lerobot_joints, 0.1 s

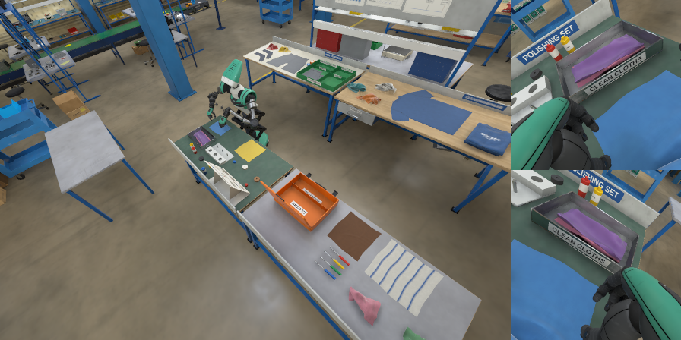R joints 43 47 -39 138 41 -93 62, 417 -100 83, -9 17 -98, 99 6 -9, 22, tips 15 21 124, 15 73 126, 6 43 74, -10 40 66, -22 39 59. L joints 43 47 -38 139 43 -94 62, 413 103 89, -10 -17 -98, -99 6 9, 23, tips 15 -21 125, 15 -73 126, 6 -44 74, -10 -40 66, -21 -39 59. Torso joints 198. Base. Camera 1298 1946 1656, -35 -53 -78, -74 66 -12
{"right_j1.pos": 43.0, "right_j2.pos": 46.9, "right_j3.pos": -39.2, "right_j4.pos": 137.9, "right_j5.pos": 41.0, "right_j6.pos": -93.2, "right_j7.pos": 62.1, "right_grip.pos": 23, "right_thumb_x.pos": 14.8, "right_thumb_y.pos": 20.8, "right_thumb_z.pos": 124.4, "right_index_x.pos": 15.1, "right_index_y.pos": 73.2, "right_index_z.pos": 125.7, "right_middle_x.pos": 6.3, "right_middle_y.pos": 43.2, "right_middle_z.pos": 74.2, "right_ring_x.pos": -10.2, "right_ring_y.pos": 40.5, "right_ring_z.pos": 66.2, "right_little_x.pos": -21.6, "right_little_y.pos": 39.0, "right_little_z.pos": 59.1, "left_j1.pos": 43.4, "left_j2.pos": 47.3, "left_j3.pos": -38.1, "left_j4.pos": 138.6, "left_j5.pos": 42.5, "left_j6.pos": -94.4, "left_j7.pos": 62.1, "left_grip.pos": 24, "left_thumb_x.pos": 14.7, "left_thumb_y.pos": -20.6, "left_thumb_z.pos": 124.6, "left_index_x.pos": 14.9, "left_index_y.pos": -73.1, "left_index_z.pos": 125.6, "left_middle_x.pos": 6.5, "left_middle_y.pos": -43.9, "left_middle_z.pos": 74.4, "left_ring_x.pos": -9.8, "left_ring_y.pos": -40.1, "left_ring_z.pos": 66.2, "left_little_x.pos": -20.9, "left_little_y.pos": -39.4, "left_little_z.pos": 59.5, "t1.pos": 198.2, "forward.pos": 0.0, "left.pos": 0.0, "turn_left.pos": 0.0}

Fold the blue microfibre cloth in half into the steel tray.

{"right_j1.pos": 43.0, "right_j2.pos": 45.7, "right_j3.pos": -41.0, "right_j4.pos": 134.6, "right_j5.pos": 36.3, "right_j6.pos": -89.5, "right_j7.pos": 60.8, "right_grip.pos": 23, "right_thumb_x.pos": 14.9, "right_thumb_y.pos": 20.6, "right_thumb_z.pos": 124.4, "right_index_x.pos": 15.0, "right_index_y.pos": 73.3, "right_index_z.pos": 125.7, "right_middle_x.pos": 6.3, "right_middle_y.pos": 43.2, "right_middle_z.pos": 74.3, "right_ring_x.pos": -10.2, "right_ring_y.pos": 40.6, "right_ring_z.pos": 66.4, "right_little_x.pos": -21.0, "right_little_y.pos": 39.1, "right_little_z.pos": 58.9, "left_j1.pos": 42.5, "left_j2.pos": 47.0, "left_j3.pos": -39.6, "left_j4.pos": 135.7, "left_j5.pos": 37.7, "left_j6.pos": -89.8, "left_j7.pos": 60.7, "left_grip.pos": 24, "left_thumb_x.pos": 14.8, "left_thumb_y.pos": -20.5, "left_thumb_z.pos": 124.6, "left_index_x.pos": 14.8, "left_index_y.pos": -73.2, "left_index_z.pos": 125.5, "left_middle_x.pos": 6.4, "left_middle_y.pos": -43.9, "left_middle_z.pos": 74.5, "left_ring_x.pos": -9.8, "left_ring_y.pos": -40.1, "left_ring_z.pos": 66.2, "left_little_x.pos": -21.5, "left_little_y.pos": -39.5, "left_little_z.pos": 59.0, "t1.pos": 198.2, "forward.pos": 0.0, "left.pos": -0.1, "turn_left.pos": 0.0}
